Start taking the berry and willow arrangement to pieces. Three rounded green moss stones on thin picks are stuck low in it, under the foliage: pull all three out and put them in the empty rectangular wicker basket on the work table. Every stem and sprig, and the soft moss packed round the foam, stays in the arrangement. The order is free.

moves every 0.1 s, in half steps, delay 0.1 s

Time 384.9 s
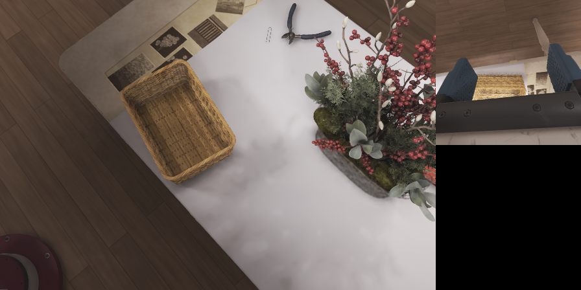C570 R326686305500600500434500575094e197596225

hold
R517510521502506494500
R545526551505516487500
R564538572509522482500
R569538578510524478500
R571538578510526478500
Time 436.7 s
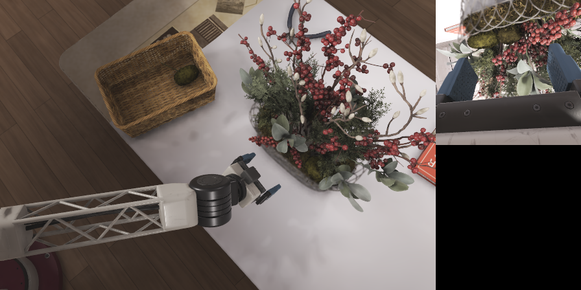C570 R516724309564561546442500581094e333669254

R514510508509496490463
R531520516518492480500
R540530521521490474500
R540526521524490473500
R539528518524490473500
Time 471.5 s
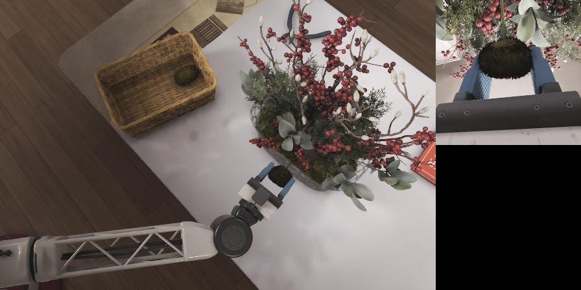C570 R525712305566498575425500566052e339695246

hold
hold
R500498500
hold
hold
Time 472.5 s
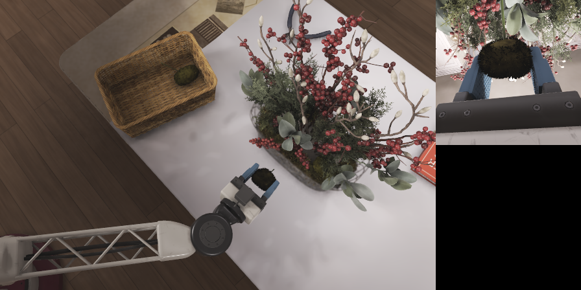C570 R513708304568520570428499570052e326673246

R438490533474510528500
R437494546476510529500
R436494549476512529500
R435496553474512528500
R435494553474510528500
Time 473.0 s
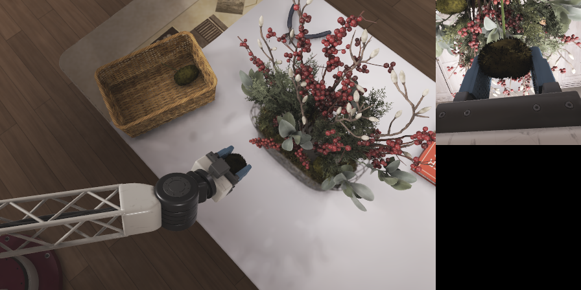C570 R497706315565551555436498577052e314651253

R436496556476510527500
R437500558478510527500
R439508569478510527500
R441514576481508526500
R443524584483508527500
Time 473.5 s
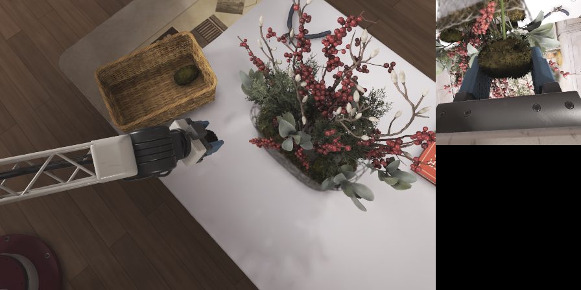C570 R480707332554575538443499582052e307642263

R446524589485506525500
R445526591485506525500
R445524591485506525500
R445524593485506525500
R445526593485506525500
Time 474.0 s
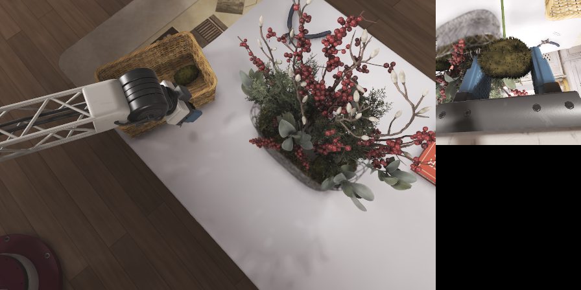C570 R465714358535591523449498586052e307646278

R445524591486506523500
R445524591486506523500
R445526591485506525500
R446526589485506525500
R450532580486506523500
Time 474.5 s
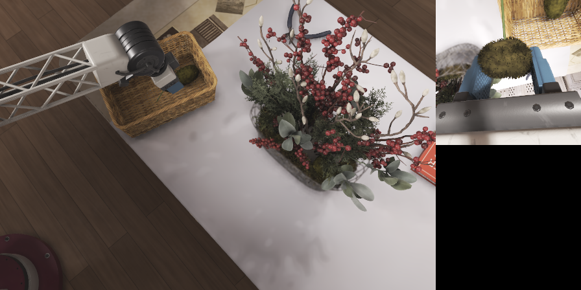C570 R450720382516598509455499589052e310655294

R457540569489504520500
R473558549491502518500
R484576529492502514500
R495590511493500513500
R499590504495500511500
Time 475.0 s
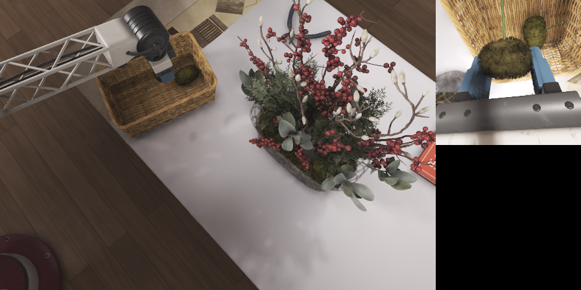C570 R445738391502600501456500590052e314667304

R502592501496500509500
R502582501496500507500
R502572501
R502560501499500502500
R503548503
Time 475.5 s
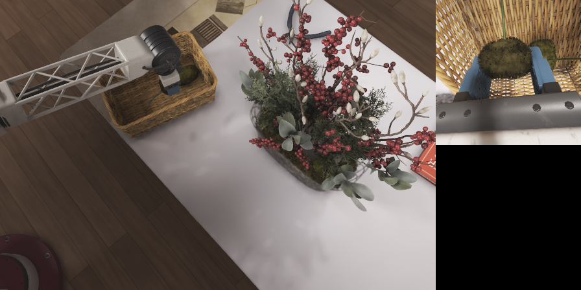C570 R446756391497600499456500590052e319676307

R505546503
R509540504
R513532505
R515528506
R515528506
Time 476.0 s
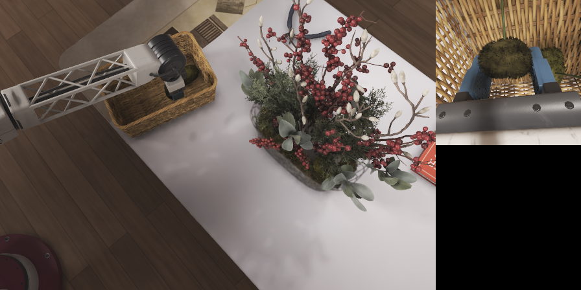C570 R448766392497600499456500590052e322683308

R511530505
R509524504
R509524504
R507524504
R505514503
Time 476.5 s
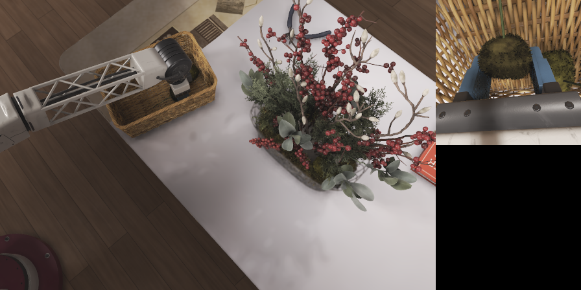C570 R451773393497600498456500590052e325688310

hold
R500500500
hold
hold
hold
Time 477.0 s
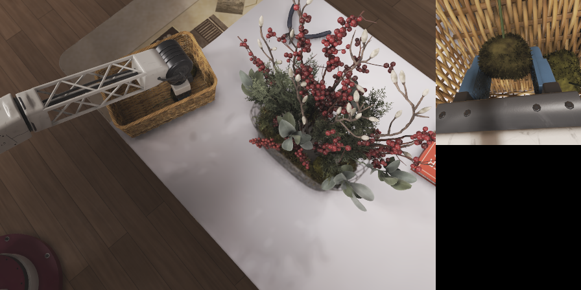C570 R451773394497600499456500590052e325689310

hold
hold
R500500500500500500514
hold
hold
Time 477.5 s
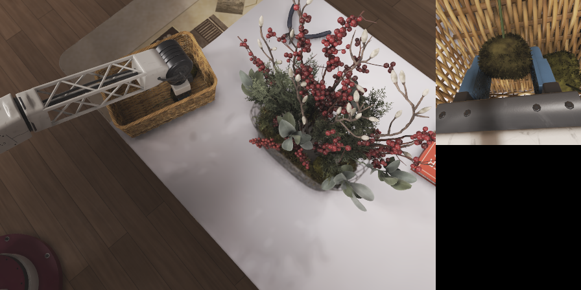C570 R451773394497600499456500590062e325689310

hold
hold
hold
R500468500
R498436499
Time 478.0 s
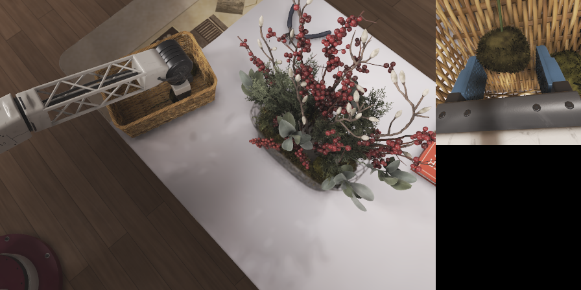C570 R451772394497600498456500590066e325688310

R499408498
R495406495
R495396495
R496396491
R506404479503500495500
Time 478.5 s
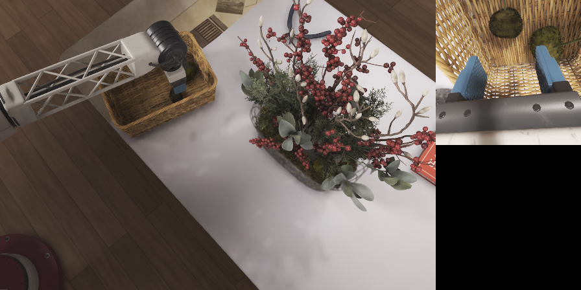C570 R450746392497600499456500590066e322679307

R515418465507498487500
R529436445512498478500
R541450430515496473500
R548458419516496469500
R551462416517496467500
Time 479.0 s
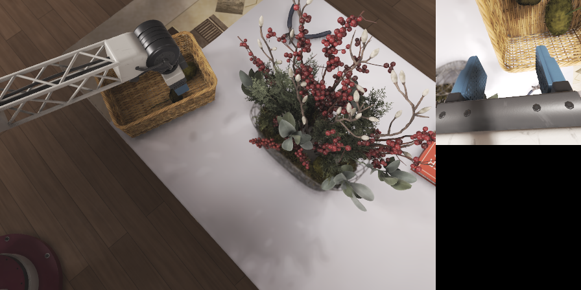C570 R458729377517598510454499589066e316662294

R551462416517496467500
R555464415517496467500
R558472418516496471500
R565482418515498475500
R570492421511498480500
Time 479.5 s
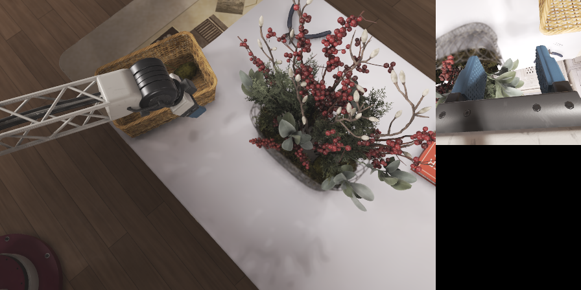C570 R473721355541588524451499587066e312651279

R576502423508498486500
R580506422507498487500
R580506422508500486500
R580504424508500486500
R580506424507498487500
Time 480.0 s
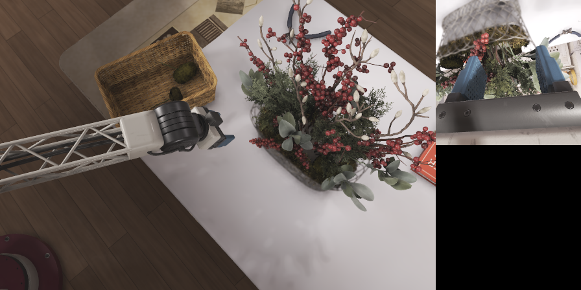C570 R493722335552580530450500586066e322657269

R580506424507498487500
R578502421508500486500
R578504423508500486500
R580504424510498486500
R578506421510498486500
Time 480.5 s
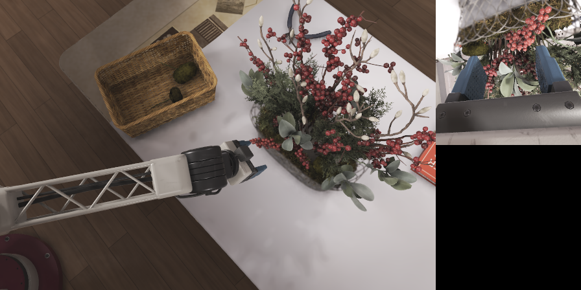C570 R514723314560571537448499586066e333668259

R578504423508498486500
R574502428507500487500
R566506437507500489500
R551508453504500491500
R535506470
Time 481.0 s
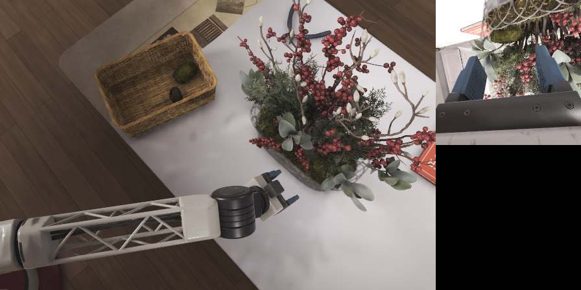C570 R532725297566563541448500585066e345683251

R519502484
hold
hold
R499500502
hold
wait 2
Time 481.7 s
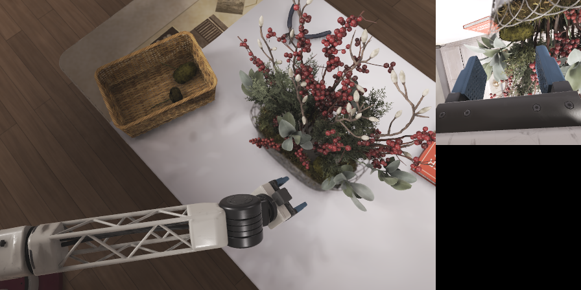C570 R534725295567562541448500585066e346685250

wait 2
R508512519507502487494
R518524534514506477500
R522532541516508471500
R523528537516508471500
R523530537516508471500
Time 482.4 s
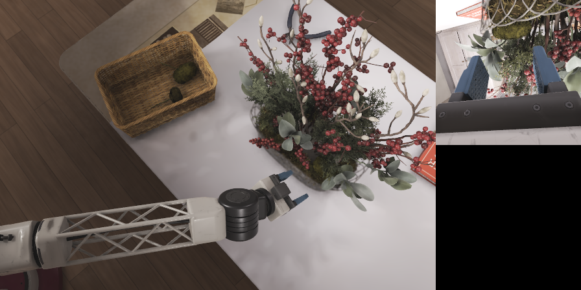C570 R539731304580541543452500588060e346690253

R523530537516508471500
R524524535515508475500
R525520529511506480500
R527512522508504486500
R528506518505504489500e521560514
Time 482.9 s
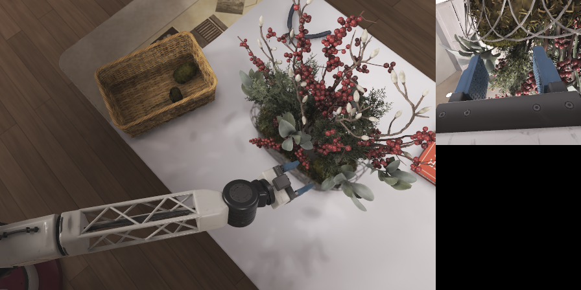C570 R545736311588523542457500590060e348713258

R531502516504504491500e526542513
R531502516504502491500e526542513
R531502516504502493500e528544513
R529502516504502493500e526538513
R518500511e516524508
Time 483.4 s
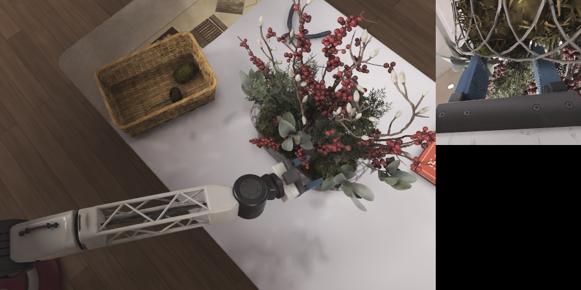C570 R554737315590515540459499591060e355723261

Re505512503
hold
hold
R500500500500500500534
R502500499
R507500496
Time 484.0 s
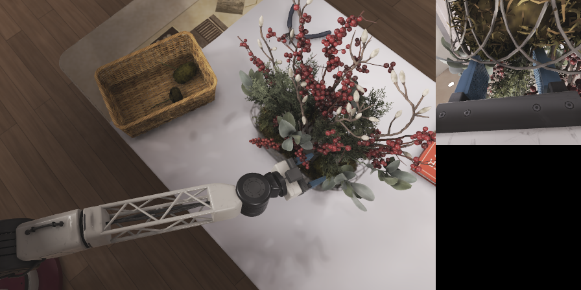C570 R554736315590515540459499591060e356724261

R508502494
R508502494
R500500500
R496500499
hold
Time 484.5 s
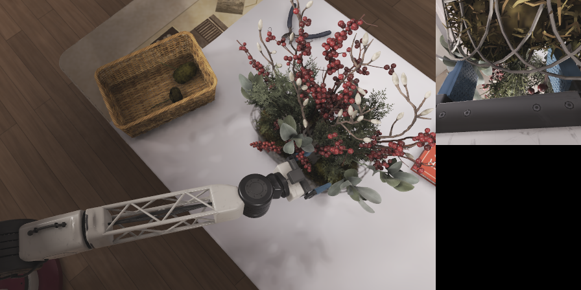C570 R555737315590515541459499591094e357725261

hold
R500500500
R500500500
hold
R502498499498500499500
R503498497496500499500
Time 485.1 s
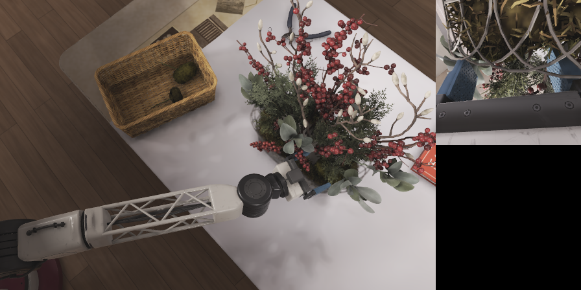C570 R555736315590515540459499591094e357725261

R503498495495500497500
R504498493495500497500
R506500493
R499500502500500500500
R497502503
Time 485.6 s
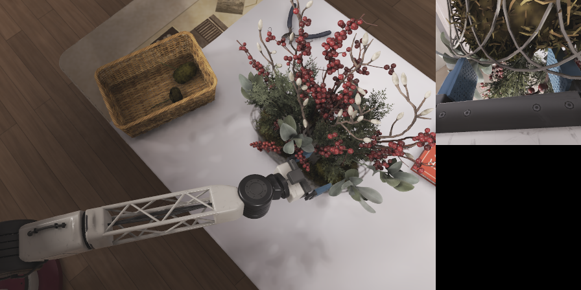C570 R555736314590514540459503591094e357725261

hold
hold
R500498500
hold
R500500500500500500494
R502500499
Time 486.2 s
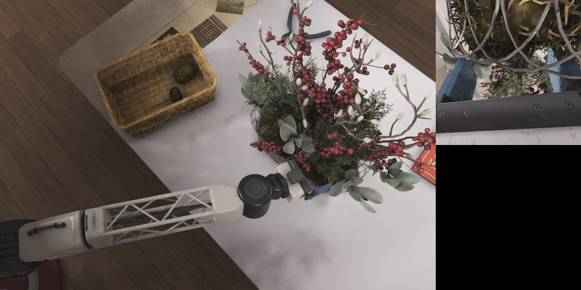C570 R555736314590514540459503591094e357725261

R505500497
R507500498498500499500
R507502498
R507502498
R500500500
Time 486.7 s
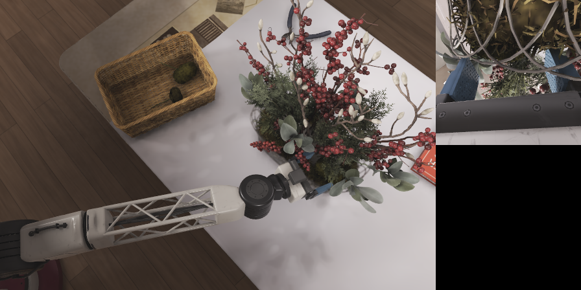C570 R556736314590515540459504591088e358726261

R498500499
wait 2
R500500500
hold
R500500500500500500460
R499500498500498500460
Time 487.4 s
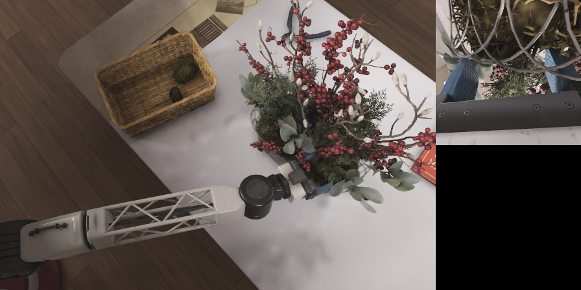C570 R556736314590515540459504591088e358726261

R497500495501496498460e500510494
R498500493499494496500e498516491
R498500493500494494460e498520491
R498502493502494494472e500520492
R498500493502494494500e500516492
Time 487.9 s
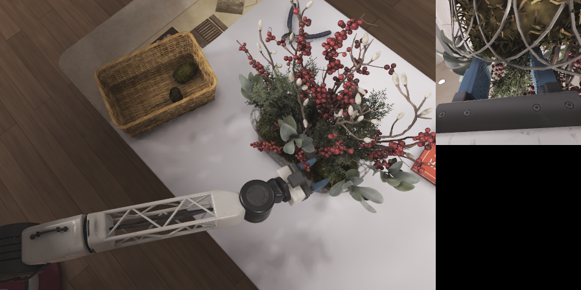C570 R555736312589511544455505589041e357729259

R500500492501494496500
R503498490501492496500
R505502489501492496500e509514490
R507504489501494496500e509510490
R506500491501494496500e508508492
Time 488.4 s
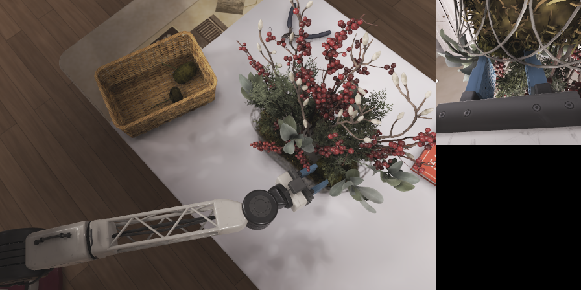C570 R556736310586508550450507586040e359732256

R507502489501494496500e508510492
R507506489e508506492
R504506493501498498500e505502495
R503510495e503500497
R503512497e503498497
